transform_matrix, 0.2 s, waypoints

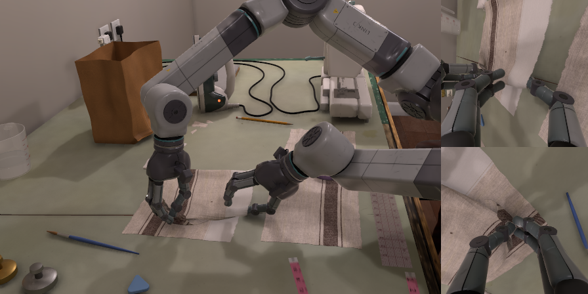R 702 -455 25, 13 1 -99, 99 4 13, 0, tips 0 -7 146, 12 5 147, -12 6 147. L 569 -384 32, 40 -63 -67, -60 37 -70, 31, tips 0 25 145, 12 -24 146, -12 -24 146. Camera 1016 283 564, -47 -76 -44, -83 55 -6
right matrix: -0.044 0.991 0.127 0.702 0.999 0.043 0.010 -0.455 0.005 0.128 -0.992 0.025; gripper: 0.000; thumb: 0.000 -0.007 0.146; index: 0.012 0.005 0.147; middle: -0.012 0.006 0.147
left matrix: -0.692 -0.604 0.396 0.569 -0.684 0.373 -0.627 -0.384 0.231 -0.704 -0.671 0.032; gripper: 0.031; thumb: 0.000 0.025 0.145; index: 0.012 -0.024 0.146; middle: -0.012 -0.024 0.146

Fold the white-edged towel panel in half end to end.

right matrix: -0.053 0.991 0.124 0.701 0.999 0.052 0.006 -0.455 -0.001 0.124 -0.992 0.025; thumb: 0.000 0.008 0.139; index: 0.012 -0.007 0.142; middle: -0.012 -0.005 0.142
left matrix: -0.691 -0.603 0.399 0.575 -0.684 0.369 -0.629 -0.388 0.232 -0.707 -0.668 0.035; index: 0.012 -0.024 0.147; middle: -0.012 -0.024 0.147
